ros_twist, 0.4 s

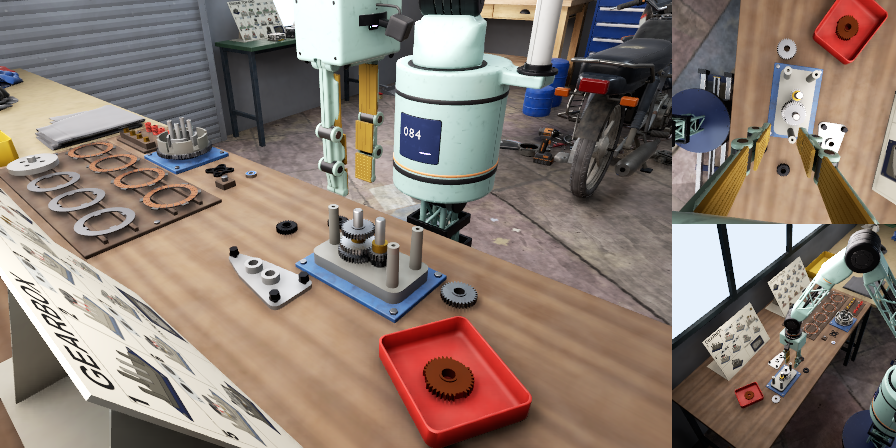R 622 213 972, 1 0 -100, 100 0 1, 49. Base. Camera 1080 636 1245, -61 -61 -50, -69 72 -3

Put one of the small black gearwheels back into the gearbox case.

twist: {linear: {x: -0.104, y: -0.162, z: -0.123}, angular: {x: 0.00, y: 0.00, z: 0.00}}
gripper: {position: 0.049}
cmd_vel: {linear: {x: 0.000, y: 0.000}, angular: {z: 0.000}}
